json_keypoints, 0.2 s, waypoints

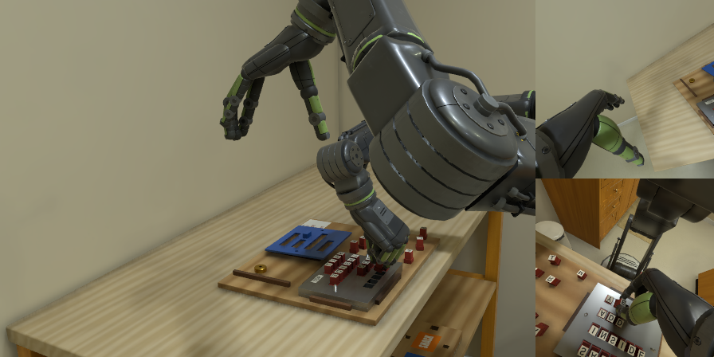R 376 -45 62, 23 -28 -93, -96 8 -26, 2, tips 15 35 124, 16 58 126, 6 45 63, -10 43 56, -22 42 51. L 443 254 369, 0 0 -100, -100 0 0, 96, tips 15 12 123, 21 -106 124, 4 -106 125, -13 -107 122, -28 -104 102. Base. Camera 147 936 515, 40 -87 -27, -91 -41 -5
{"right": {"points": [349.0, -11.4, 174.1, 386.6, -46.1, 65.1, 365.7, -44.3, 59.5], "thumb": [15.3, 34.8, 124.3], "index": [16.3, 57.8, 125.8], "middle": [6.4, 45.2, 62.6], "ring": [-10.4, 42.6, 56.0], "little": [-21.8, 41.6, 51.1]}, "left": {"points": [442.9, 253.9, 489.1, 384.6, 253.9, 369.2, 500.6, 253.9, 368.9], "thumb": [15.0, 12.0, 123.1], "index": [21.1, -105.6, 124.2], "middle": [4.0, -106.2, 125.3], "ring": [-12.6, -106.9, 121.5], "little": [-28.2, -104.4, 102.2]}, "base": [0.0, 0.0, 0.000]}

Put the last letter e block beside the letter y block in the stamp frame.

{"right": {"points": [350.8, -12.2, 169.8, 385.9, -48.2, 60.4, 366.2, -46.0, 55.3], "thumb": [16.0, 46.2, 121.2], "index": [17.9, 46.7, 122.1], "middle": [6.3, 45.2, 62.4], "ring": [-10.6, 42.8, 55.7], "little": [-21.3, 41.0, 51.2]}, "left": {"points": [442.9, 254.1, 489.0, 384.7, 254.1, 369.2, 500.7, 254.1, 368.9]}}
